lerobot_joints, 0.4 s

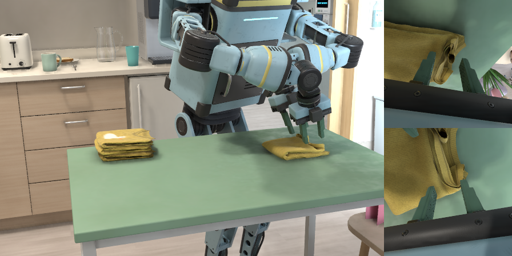R joints 100 38 -99 99 -85 61 -97, 465 -108 61, -9 34 -94, 44 86 27, 42. L joints 92 -3 -97 100 55 -102 83, 374 -64 64, 32 18 -93, 31 91 28, 42. Torso joints 453. Base. Camera 1308 -1259 469, -75 61 -26, 63 77 -2
{"right_j1.pos": 100.5, "right_j2.pos": 37.5, "right_j3.pos": -99.0, "right_j4.pos": 98.9, "right_j5.pos": -85.5, "right_j6.pos": 61.4, "right_j7.pos": -96.8, "right_grip.pos": 38, "left_j1.pos": 92.3, "left_j2.pos": -3.4, "left_j3.pos": -97.4, "left_j4.pos": 100.1, "left_j5.pos": 55.0, "left_j6.pos": -102.1, "left_j7.pos": 82.8, "left_grip.pos": 38, "t1.pos": 453.2, "forward.pos": 0.0, "left.pos": 0.0, "turn_left.pos": 0.0}

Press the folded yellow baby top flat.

{"right_j1.pos": 97.3, "right_j2.pos": 41.3, "right_j3.pos": -98.4, "right_j4.pos": 100.7, "right_j5.pos": -86.6, "right_j6.pos": 55.7, "right_j7.pos": -99.3, "right_grip.pos": 38, "left_j1.pos": 93.1, "left_j2.pos": -8.6, "left_j3.pos": -101.9, "left_j4.pos": 94.8, "left_j5.pos": 55.8, "left_j6.pos": -103.5, "left_j7.pos": 85.3, "left_grip.pos": 38, "t1.pos": 453.3, "forward.pos": -0.1, "left.pos": 0.2, "turn_left.pos": 0.0}
